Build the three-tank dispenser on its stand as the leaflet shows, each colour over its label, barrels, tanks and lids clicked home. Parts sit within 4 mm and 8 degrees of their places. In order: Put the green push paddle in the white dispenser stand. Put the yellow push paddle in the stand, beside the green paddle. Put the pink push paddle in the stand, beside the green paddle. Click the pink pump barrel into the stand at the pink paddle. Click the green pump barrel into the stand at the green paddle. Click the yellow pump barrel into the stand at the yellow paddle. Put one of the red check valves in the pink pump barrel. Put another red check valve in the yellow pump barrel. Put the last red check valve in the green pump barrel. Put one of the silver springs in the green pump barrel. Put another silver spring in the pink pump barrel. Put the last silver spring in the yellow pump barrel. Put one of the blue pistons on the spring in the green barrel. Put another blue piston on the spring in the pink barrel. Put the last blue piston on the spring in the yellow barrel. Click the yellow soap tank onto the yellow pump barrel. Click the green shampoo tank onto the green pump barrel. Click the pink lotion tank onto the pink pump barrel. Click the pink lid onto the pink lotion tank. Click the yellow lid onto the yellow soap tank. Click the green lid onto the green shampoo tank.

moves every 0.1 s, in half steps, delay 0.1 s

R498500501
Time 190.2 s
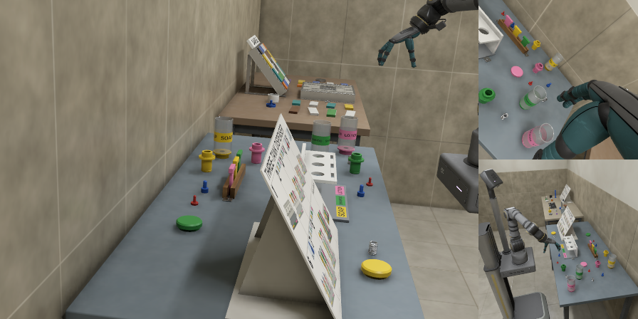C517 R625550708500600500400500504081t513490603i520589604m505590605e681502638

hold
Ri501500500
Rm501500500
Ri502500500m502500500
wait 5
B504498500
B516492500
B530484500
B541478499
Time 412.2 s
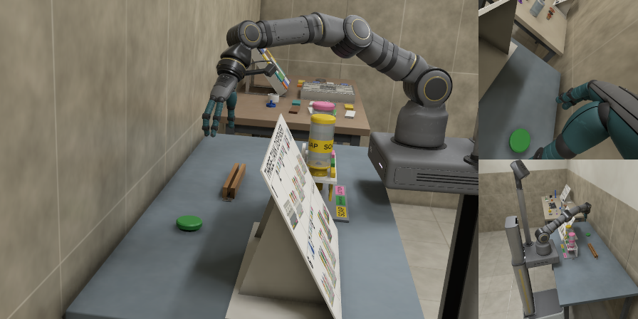C517 R492573564500600500453500412080t513493604i520586605m505586605e568526629

B530513500
B515506500
hold
hold
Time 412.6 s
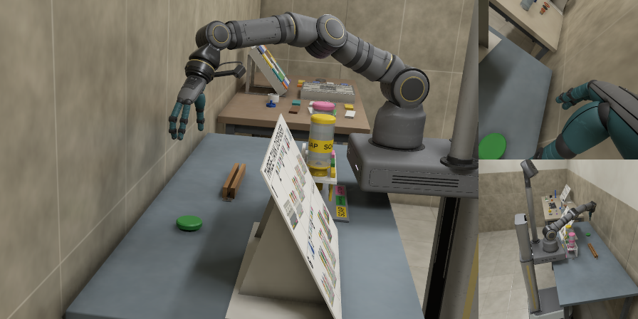C517 R478574559500600500453500412080t513493604i520586605m505586605e555526625

hold
hold
hold
hold
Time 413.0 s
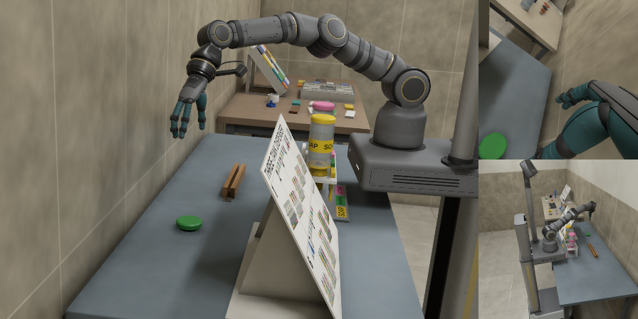C517 R479574559500600500453500412080t513493604i520586605m505586605e555526625

R501526502
R501558502
R503594501
R502614499
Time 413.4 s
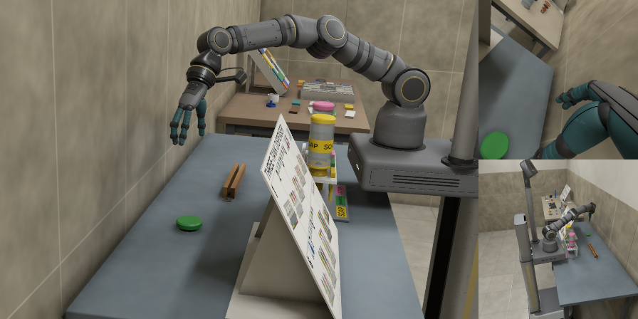C517 R479579559500600500453500412080t513493604i520586605m505586605e555526625

R504626498
R502630499
R504632498
R502630499
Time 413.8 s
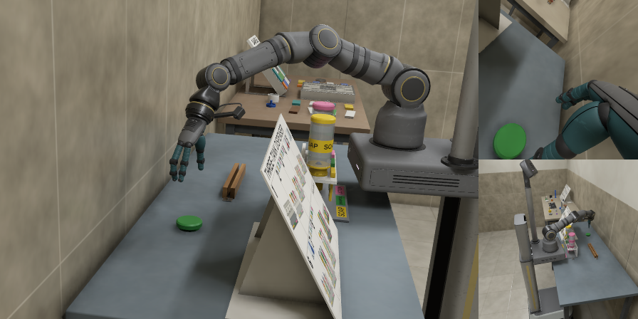C517 R479600559500600500453500412080t513493604i520586605m505586605e552532626

R502614499
R503592501
R501556502
R501528502
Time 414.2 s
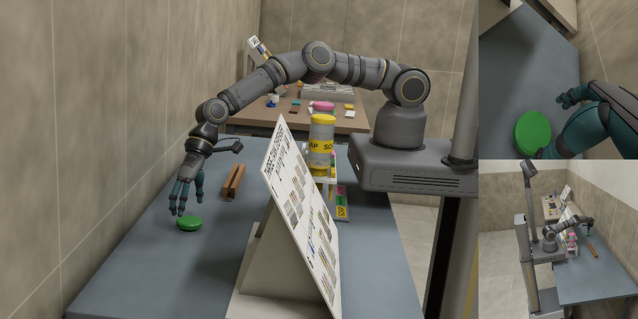C517 R479618559500600500453500412080t513493604i520586605m505586605e550543625

hold
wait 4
R501496502
R503496501
hold
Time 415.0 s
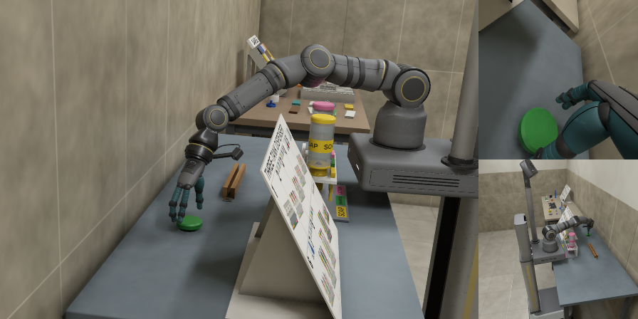C517 R479620559500600500453500412080t513493604i520586605m505586605e549545624

hold
hold
R503512501t500504500i500499500m500497500
R503524501t500506500i500497500m500495500
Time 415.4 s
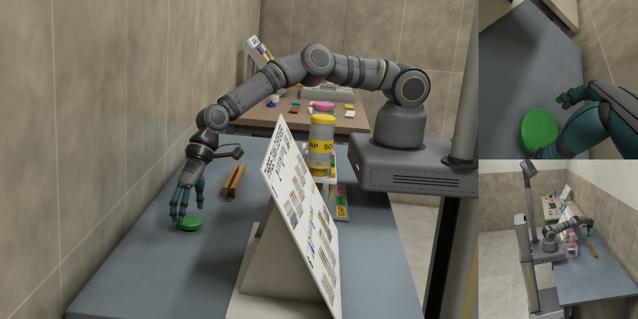C517 R479620559500600500453500412080t513493604i520586606m505586605e549544625

R503530501i500497500m500495500
R501526502t500505500i500497500m500495500
Rt500505500i500496500m500495500
Rt500506500m500495500
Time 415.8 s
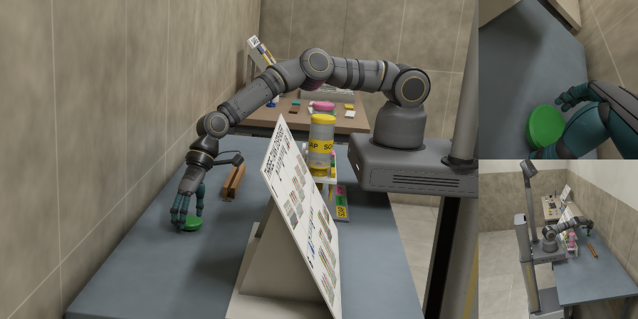C517 R480625559500600500453500412068t513500604i520581606m505580605e549547624

Rt500505500i500497500m500495500
Rt500505500i500497500m500495500
Rt500505500i500497500m500495500
Rt500505500i500497500m500495500
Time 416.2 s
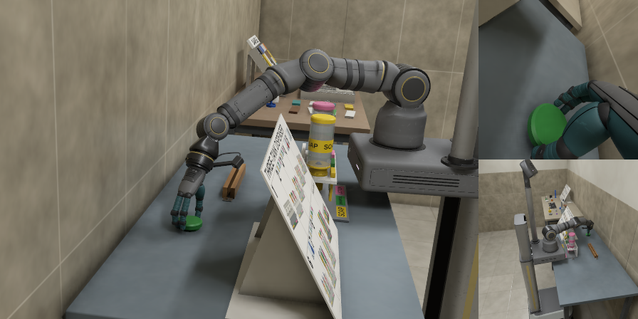C517 R480625559500600500453500412057t513506604i520577606m505574605e549547624

Rt500499500i500497500m501500500
R501494502i500497500m500501500
R501468502498506501500i500497500
R501434502498514501500i500497500
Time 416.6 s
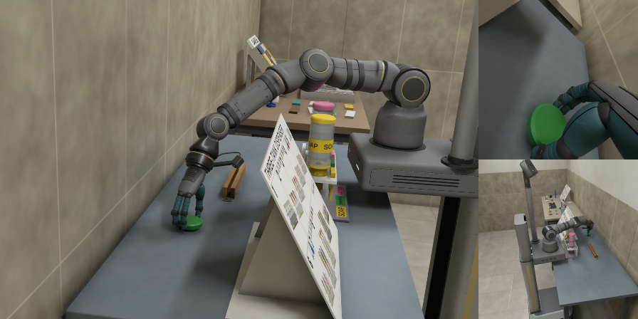C517 R480625559500600500453500412057t513505604i520574606m505574605e549547624

R501398502500526500500i500501500
R503376503500536500500t500511500i500497500m500495500
R507368506500544500500t501522498i500492500m500490499
R516372510500548500500t502529495i499486499m500486497
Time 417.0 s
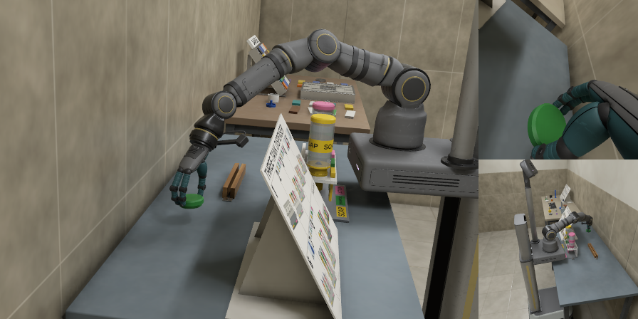C517 R480609559499600500440499420054t513507605i520573606m505573605e552535624

R526382519499550498500
R537394527499550498500t501527495i499484499m500484497
R548408537500550500500i499485498
R555420543502550499500
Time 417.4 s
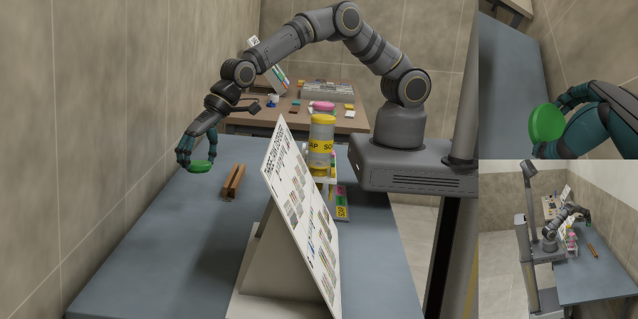C517 R484590561500600499420499440052t513508605i520572606m505572605e563516621

R564434548502550499500
R567444551500550500500
R571454553500550500500
R571460555500550500500
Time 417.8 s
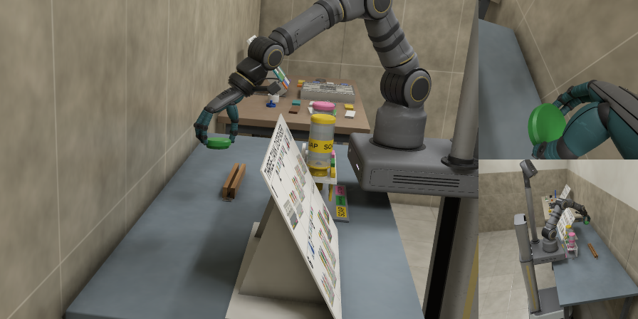C517 R495579569499600499406499465051t513508605i521572605m505572605e578502618

R573464554501550497500
R573466554501550497500
R573468554502550499500t502528494i498486499
R573468554502550499500
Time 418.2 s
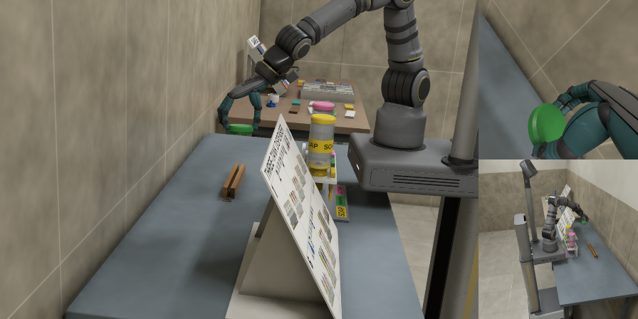C517 R507573578499600499400499493051t513508605i521572605m505572605e593495620

R572468553502550499500
R572468553502550499500
R573468554504550498500
R576466555504550498500
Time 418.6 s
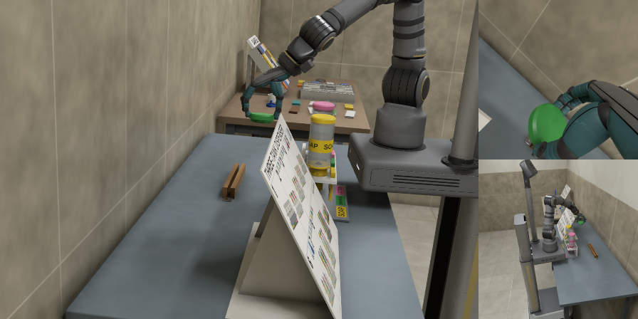C517 R519568586499600498402499522051t513508604i520572605m505572605e603491627

R577464557504550498500
R578464559502550499500
R580464560502550499500
R583462561501550497500
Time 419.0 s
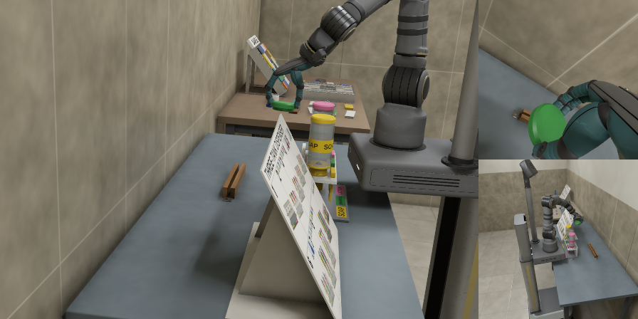C517 R532562596499600499413500549051t513508604i520572605m505572605e609490637

R589464565503550497500
R593470568503548497500
R594494567504546498500
R586520564504544498500
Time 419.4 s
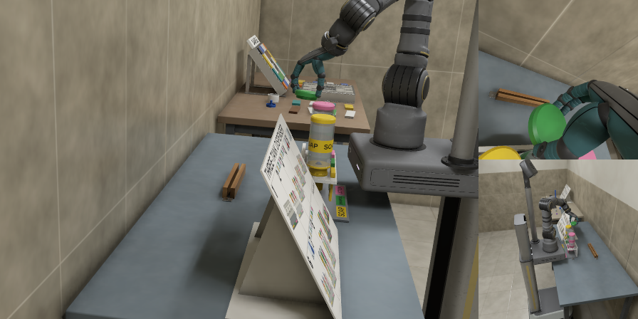C517 R547557606499600498430500571051t513508604i520572605m505572605e616490647

R563550546503536497500
R534564526501526497500
R514552511501516497500
hold
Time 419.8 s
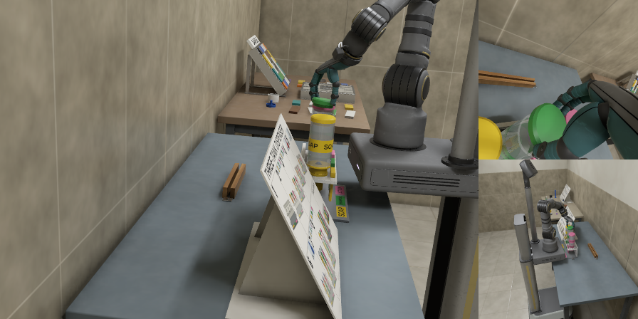C517 R557564613499600499445500584051t513508604i520572605m505572605e620492652

hold
R499502503
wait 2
R498500501
hold
R497502499
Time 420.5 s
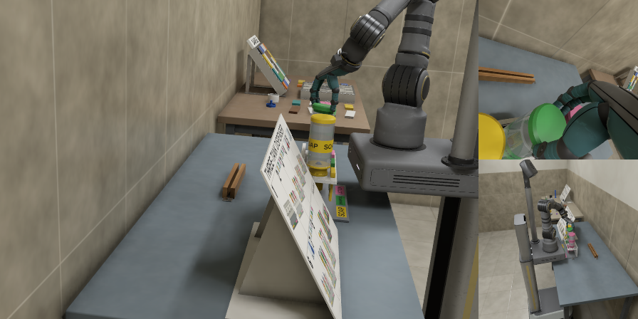C517 R557567613500600499447500585051t513508604i520572605m505572605e619491650

hold
hold
hold
hold
R496500500508500494500
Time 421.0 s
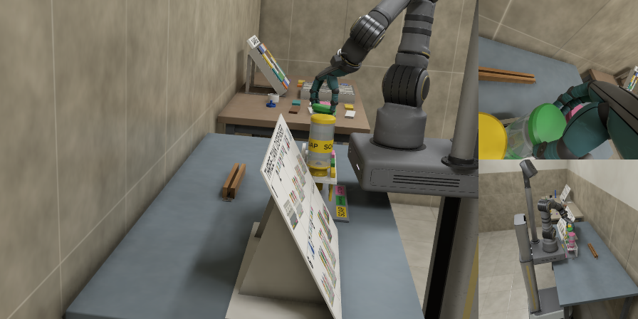C517 R557567613500600499447500585051t513508604i520572605m505572605e619491649

R495500498514500487500
R495500498514500487500
R497500499
hold
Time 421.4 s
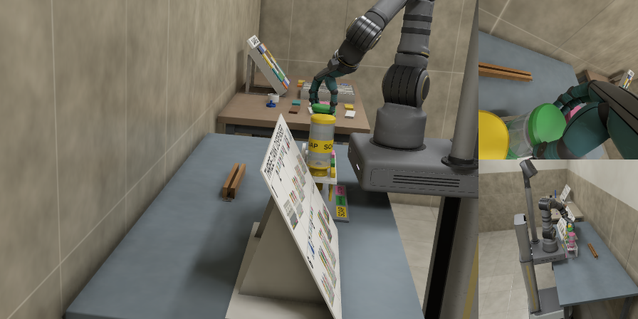C517 R557567613505600506447498585051t513508604i520572605m505572605e617490646

hold
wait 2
R498500501502500499500
R498500501504500498500
R498502501
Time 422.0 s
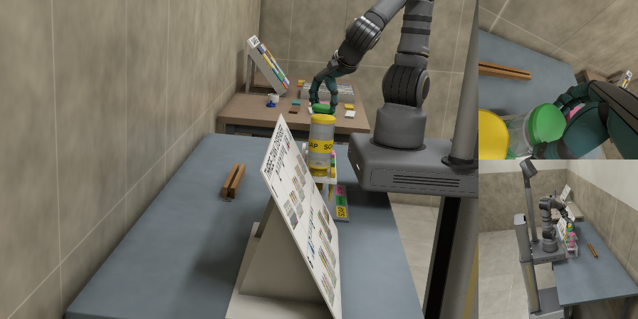C517 R557567613506600507447497585051t513508604i520572605m505572605e616490645

R498506501
R498508501
R498510501
hold
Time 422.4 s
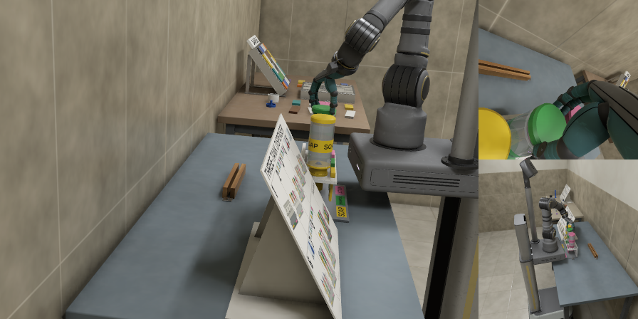C517 R557568613506599508447497585051t513508604i520572605m505572605e616490644

hold
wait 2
R499506503
R499514503
R499518503
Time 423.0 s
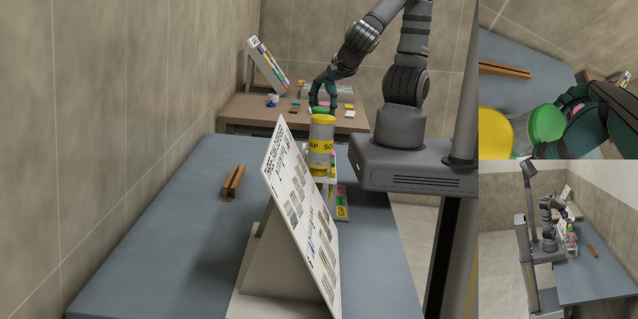C517 R557569613506599508447497585051t513508604i520572605m505572605e615490643

R499518503
hold
hold
R499508503
